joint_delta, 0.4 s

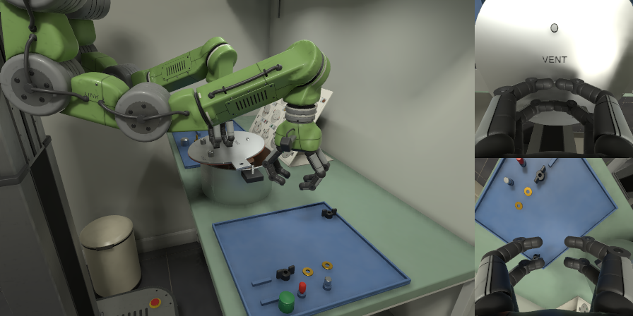R joints 12 -11 69 53 123 144 -25, 501 -288 147, 0 0 -100, -71 70 0, 30, tips 18 -23 131, 18 23 130, -18 23 131, -18 -23 130. L joints -34 -23 78 56 119 147 -117, 405 -15 147, 0 4 -100, -2 -100 -4, 2, tips 19 9 131, 18 -8 131, -18 -5 128, -18 5 129. Torso joints 780. Base. Camera 205 -788 465, 28 87 -41, 95 -31 -1

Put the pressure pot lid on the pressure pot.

R500499501501500500500501t500500500i500500500m500500500r500500500 L509521493488505494496498t500482486i501527475m500523482r500477482 B500500500
